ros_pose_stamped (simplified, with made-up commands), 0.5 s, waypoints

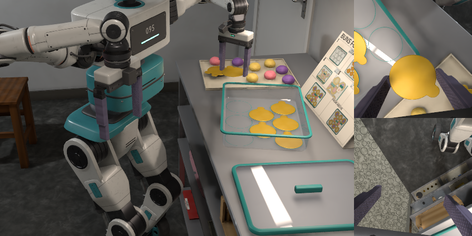R 324 -391 271, 0 0 -100, 0 100 0, 128. L 280 383 117, -1 1 -100, -100 6 1, 93. Base. Camera 1018 -1239 901, -46 74 -49, 85 53 0
right_pose: {position: {x: 0.3241, y: -0.3913, z: 0.2708}, orientation: {x: 0.000, y: 1.000, z: -0.001, w: 0.000}}
right_gripper: {position: 0.1280}
left_pose: {position: {x: 0.2795, y: 0.3828, z: 0.1173}, orientation: {x: -0.687, y: 0.726, z: 0.006, w: 0.002}}
left_gripper: {position: 0.0932}
base: {forward: 0.0000, left: 0.0000, turn_left: 0.000}

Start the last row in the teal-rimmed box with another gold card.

right_pose: {position: {x: 0.3243, y: -0.3914, z: 0.2706}, orientation: {x: 0.000, y: 1.000, z: 0.000, w: 0.000}}
left_pose: {position: {x: 0.3446, y: 0.3130, z: 0.0936}, orientation: {x: -0.559, y: 0.829, z: 0.003, w: 0.001}}
left_gripper: {position: 0.0903}
base: {forward: -0.0001, left: 0.0000, turn_left: 0.000}
